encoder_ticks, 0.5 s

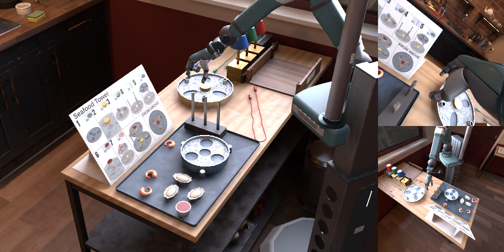R joints -44 30 108 3 13, 470 425 1066, -6 13 -99, 83 55 2, 34, tips 15 14 124, 15 81 126, 6 43 74. Torso joints 744. Base. Camera -990 1106 2016, 73 -33 -60, -41 -91 -1
1549,2385,3278,2084,2195,34,15,14,124,15,81,126,6,43,74,744,0,0,2048

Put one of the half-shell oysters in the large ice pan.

1389,2411,3302,2023,2273,36,15,12,125,15,82,126,6,43,74,744,0,0,2048
